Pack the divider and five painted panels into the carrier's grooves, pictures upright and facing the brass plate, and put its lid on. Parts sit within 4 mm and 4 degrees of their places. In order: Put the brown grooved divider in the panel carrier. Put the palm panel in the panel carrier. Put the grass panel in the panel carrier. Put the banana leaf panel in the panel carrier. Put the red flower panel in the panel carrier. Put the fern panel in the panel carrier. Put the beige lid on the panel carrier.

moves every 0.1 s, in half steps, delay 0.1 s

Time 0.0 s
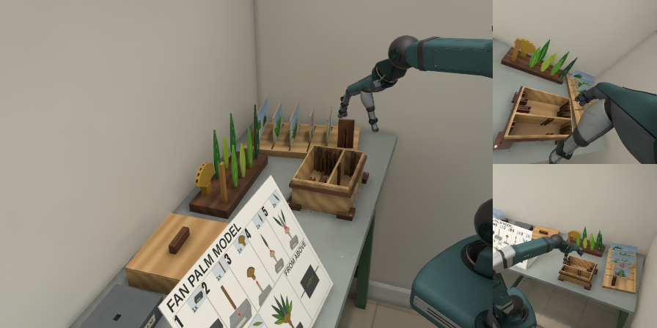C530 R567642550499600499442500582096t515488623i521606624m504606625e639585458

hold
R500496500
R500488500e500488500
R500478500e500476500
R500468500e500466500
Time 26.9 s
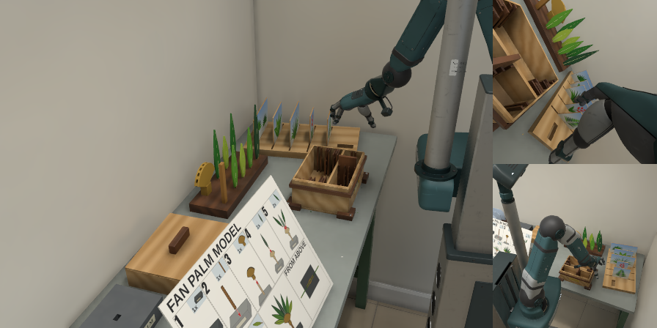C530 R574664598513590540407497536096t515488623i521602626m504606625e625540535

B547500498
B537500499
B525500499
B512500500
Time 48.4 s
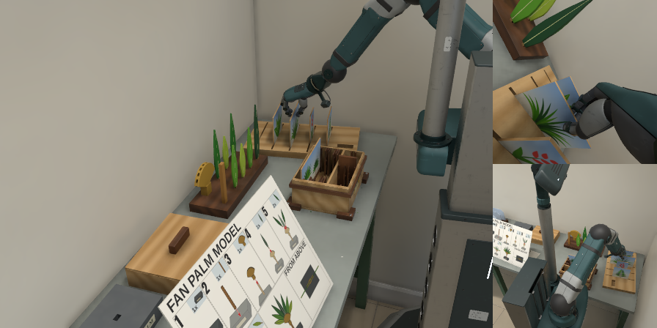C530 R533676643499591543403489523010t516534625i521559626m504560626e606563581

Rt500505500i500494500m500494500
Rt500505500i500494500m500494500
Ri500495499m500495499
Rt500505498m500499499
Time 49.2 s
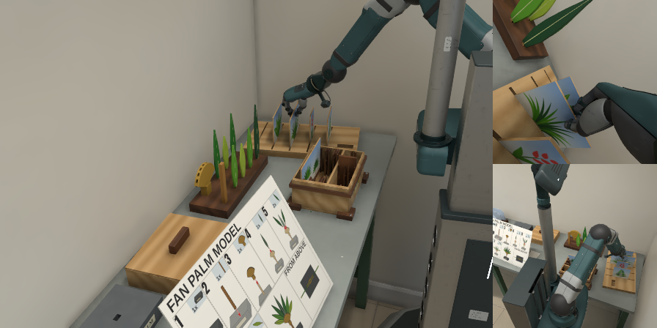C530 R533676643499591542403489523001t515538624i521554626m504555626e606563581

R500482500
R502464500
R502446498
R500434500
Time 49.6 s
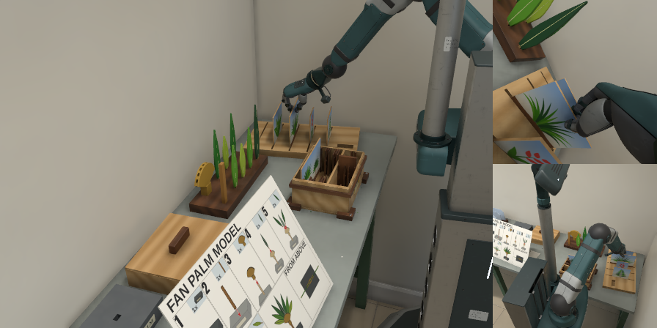C530 R533671643499590543403488523001t515538624i521554626m505554626e608561580

R500416500
R502400500
R510394498
R524402494500502500500
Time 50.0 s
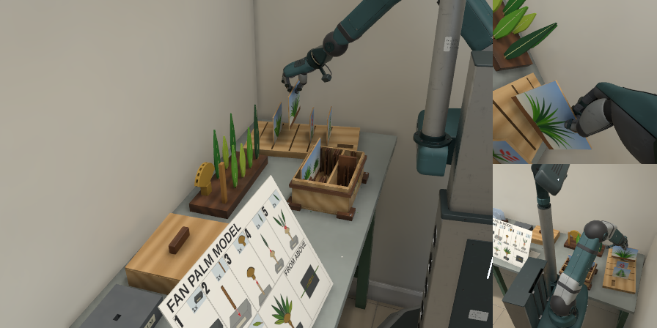C530 R533649642499590543403488523001t515538624i521554626m505554626e617550572

R556438483500504500500
R586474473500506500500
R598496470500508500500
R592506472498508500500
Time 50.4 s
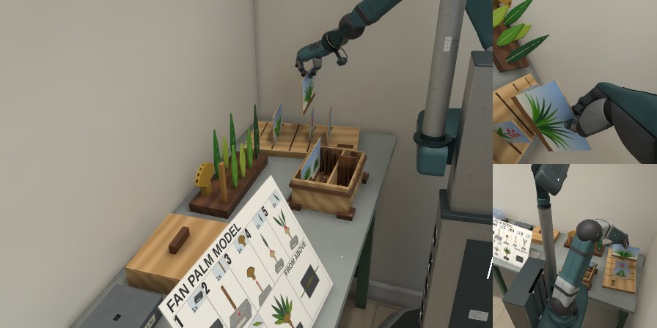C530 R549641637500590543404488527001t515538624i521554626m505554626e630541564

R572508479498506498500
R550506487500504498500
R528504496
hold
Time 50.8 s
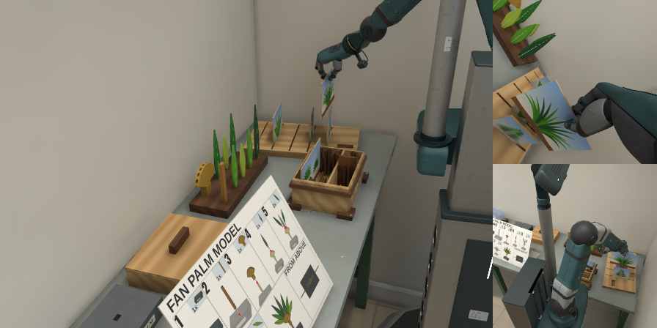C530 R560642634502590543405488530001t515538624i521554626m505554626e635538561

hold
hold
hold
Rt501504499
hold
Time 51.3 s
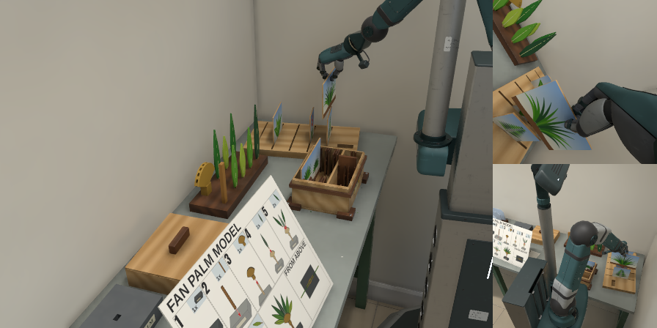C530 R560642634503590543405488530001t515538624i521554626m505554626e636538560

R502500500
hold
hold
hold
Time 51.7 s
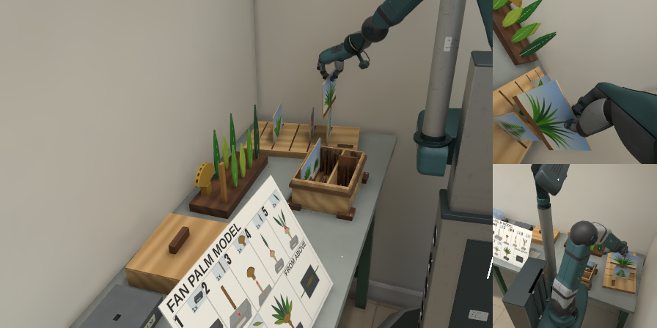C530 R561642634503590543405488530001t516538624i521554626m505554626e636538560

B497500500
B488500500
B476500501
B464500502
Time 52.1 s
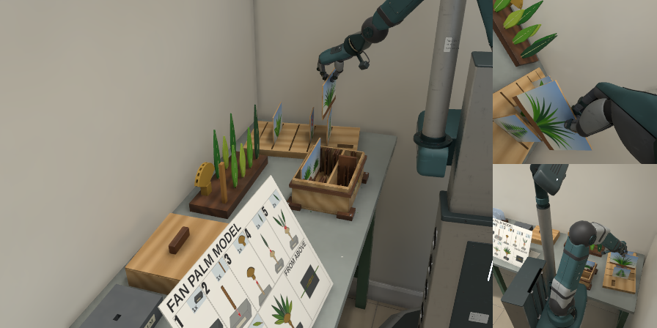C530 R559642629503590542405489530001t516538624i521554626m505554625e634538555

B453500503
B445500503
R500498498 B439500503
B436500503
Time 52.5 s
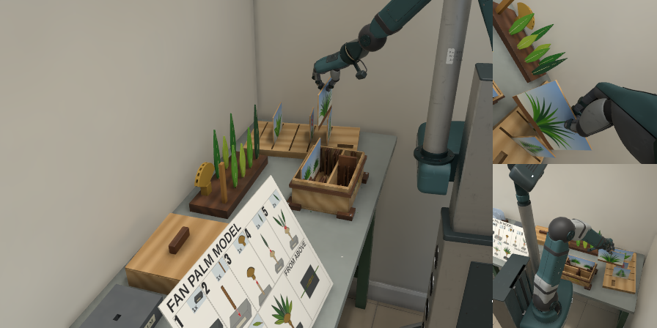C530 R553642610502590543405489529001t516538624i521554626m505554625e630538540

B436500503
B439500504
B445500503
B453500503
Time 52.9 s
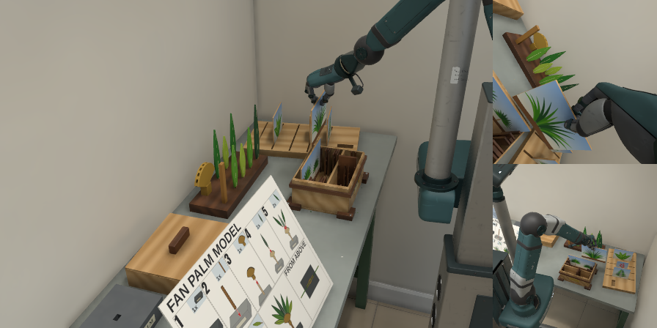C530 R544642580502590543405488529001t516538624i521554626m505554626e620538508

B463500502
B475500501
B488500500
hold
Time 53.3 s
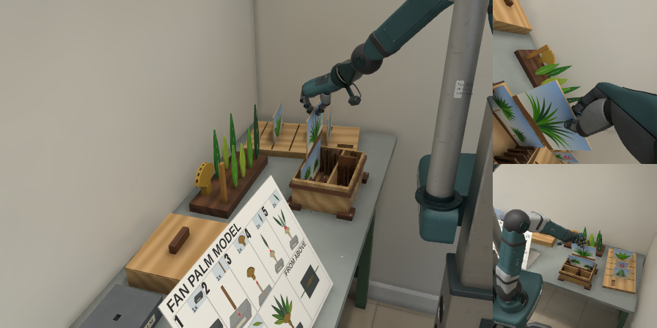C530 R540642568502590543405488528001t516538624i521554626m505554626e617538497

hold
hold
hold
R510504490498502500500
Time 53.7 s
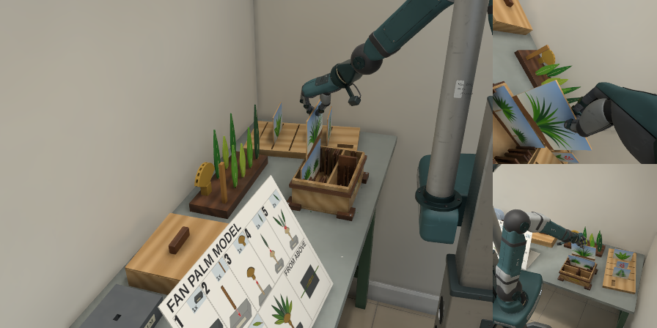C530 R540642569502590543405488528001t516538624i521554626m505554625e617538497

R518512482496502502500
R520528478496502502500
R518544480496502500500
R510544488
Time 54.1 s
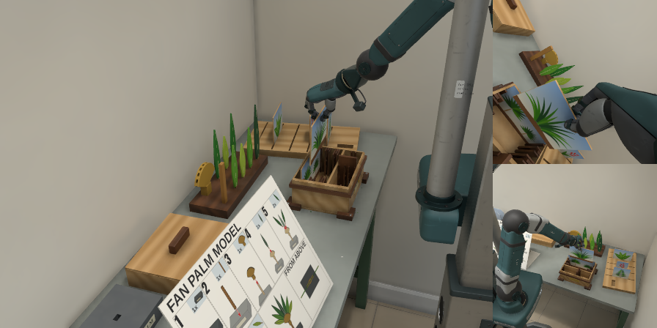C530 R544647565502591541405488530001t516538624i521554626m505554625e618538496

R504534496
R500518498
hold
hold
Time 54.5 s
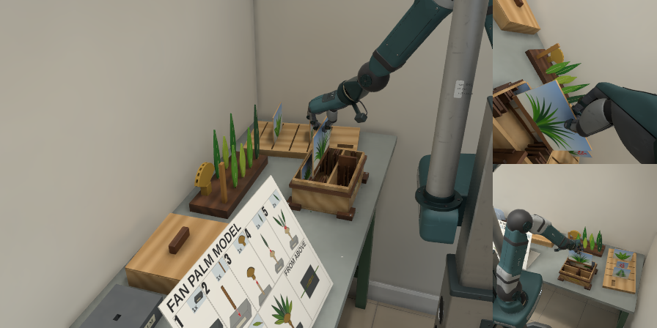C530 R545653564502592540405489530001t516538624i521554626m505554625e615539499

hold
hold
hold
R500500498
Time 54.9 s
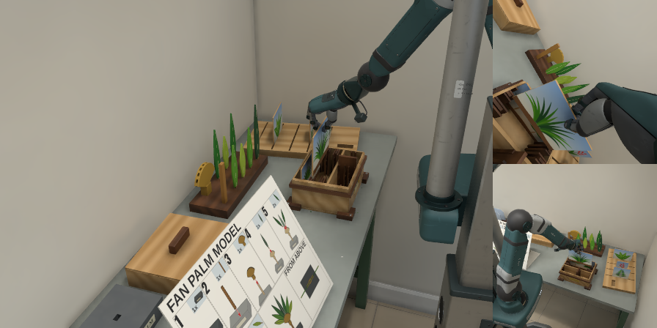C530 R545653564502592540405489530001t516538624i521554626m505554625e615539499

hold
hold
R500498500
hold
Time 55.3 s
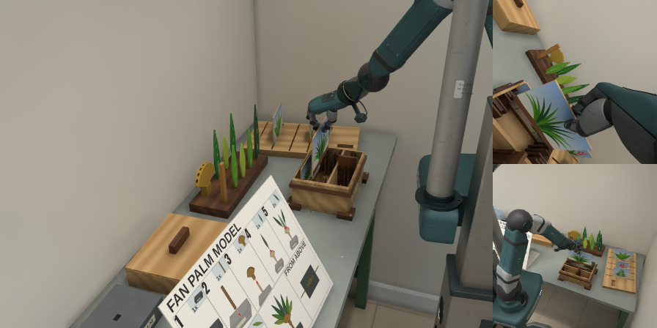C530 R545653564502592540405489530001t516538624i521554626m505554625e615539499

R500500500
R500504502
R500510502
R500514502
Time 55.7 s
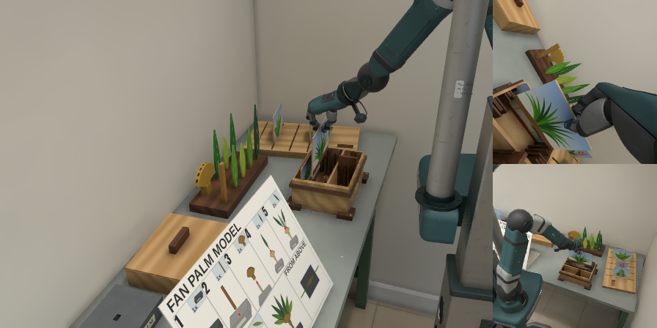C530 R544654564502592540405489530001t516538624i521554626m505554625e614540499

R500516500
hold
hold
R502500500
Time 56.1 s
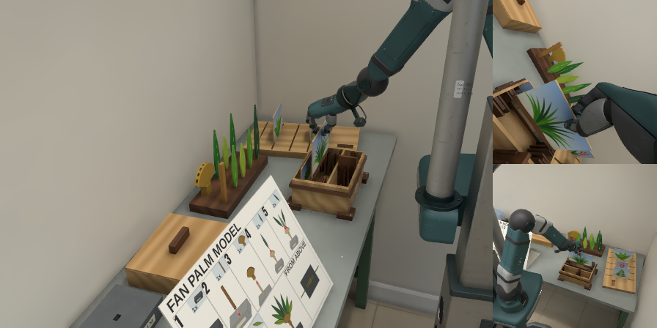C530 R544656564502592540405489530001t516538624i521554626m505554625e613540501

hold
R500500500
hold
R500508498
R502522500
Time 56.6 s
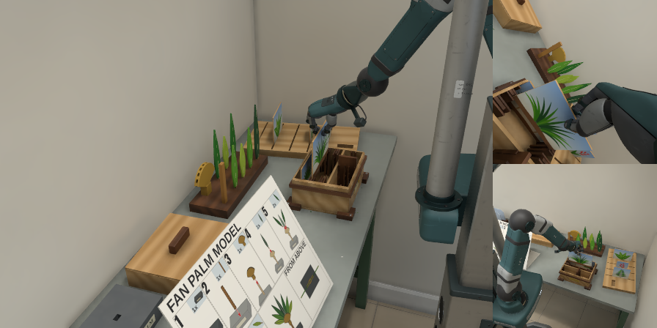C530 R544656564502592540405489530001t516538624i521554626m505554625e612541501

R502538500502500504500
R502550500504502508500
R502556498506502512500
R502558498508502514500
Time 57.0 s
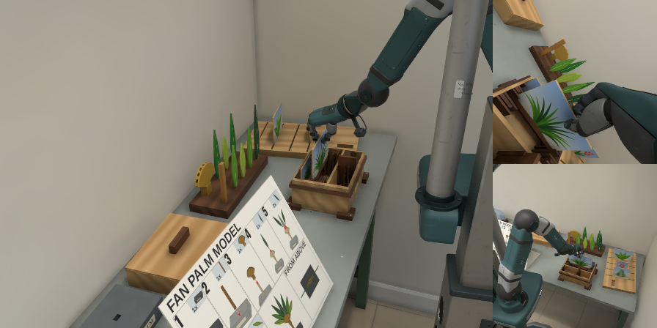C530 R545663564500591541406486531001t516538624i521554626m505554625e608544505

R504552498506502512500
R504544498504502510500
R502528498504502508500
R500512500
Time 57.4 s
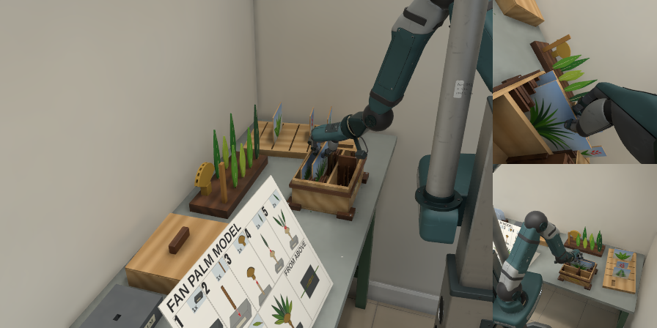C530 R545675564492589546408476532001t516538624i521554626m505554626e599552513

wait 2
Rt500503499i500498499m500499499
Rt500501500i500499500
Rt500499500i500501500m500501500
Rt500497500i500503500m500503500
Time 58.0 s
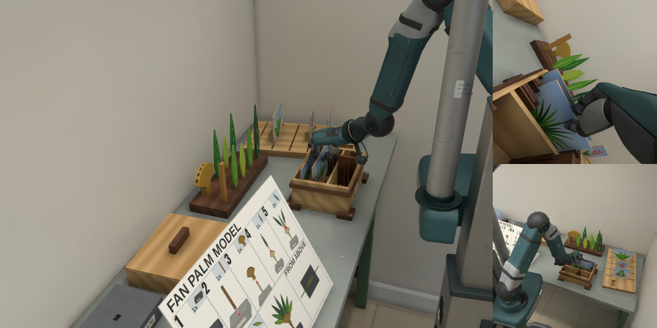C530 R545676564492588547409474532002t515537624i521554626m505555626e599552514

hold
hold
R500498500t500501500
R500488500t500501500m500502501
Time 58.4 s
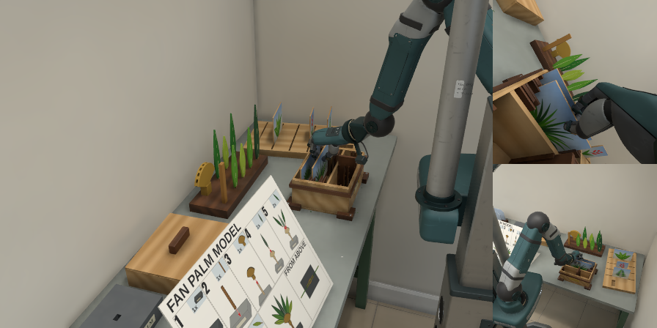C530 R545676564491588547409474532007t515535624i521557626m505557625e599552513

R500474500t500496500i500508500m500508501
R502462500t500494500m500507500
R502458500t500494500
R500462500
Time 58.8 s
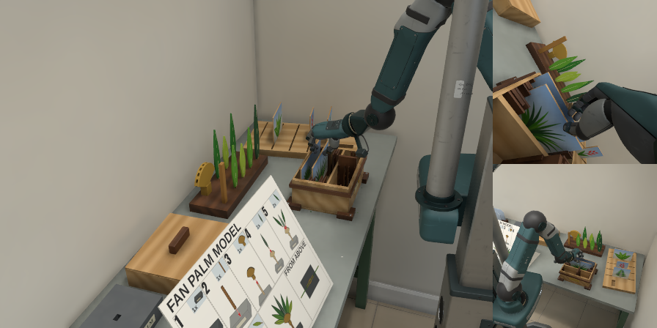C530 R545669564492588547409474532018t515531624i521564626m504564626e604548509

R500470500
R500482500
hold
hold
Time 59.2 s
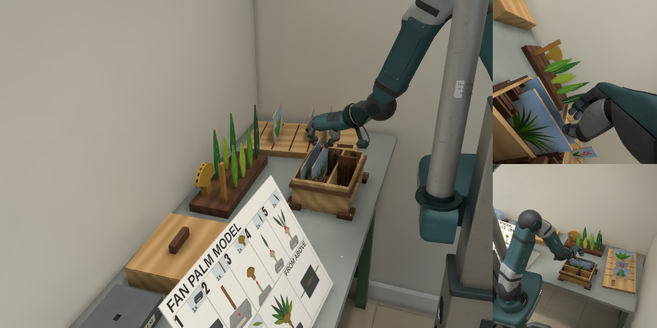C530 R545664564492588547409474532020t515530624i521565626m504564626e606545507

hold
B503500501
B512500500
R502500502 B525500499
B538500498
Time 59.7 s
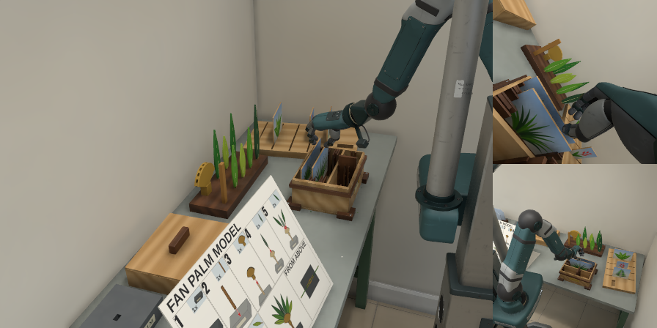C530 R545664567492588547409474532020t515530624i521565626m504564626e608545512

B548500498
B556500498
B561500497
B563500497
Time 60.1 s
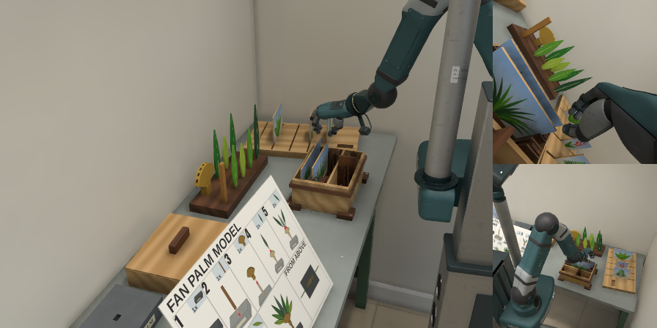C530 R552664588492588547409474532020t515530624i521565626m504564626e614545534

B561500497
B557500497
B550500498
B541500498
